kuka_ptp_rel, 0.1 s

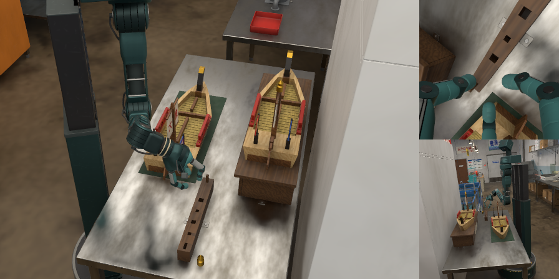R joints 95 0 118 60 -95 133, 206 -297 153, 39 6 -92, -84 43 -33, 40, tips 0 -28 152, 24 14 153, -25 14 153. Torso joints 760. Base. Camera -35 -1452 1294, 19 74 -64, 97 -23 2

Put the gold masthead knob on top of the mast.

PTP_REL {A1 -0.49, A2 4.26, A3 -5.60, A4 -2.41, A5 1.08, A6 1.08}
GRIP(39.8)
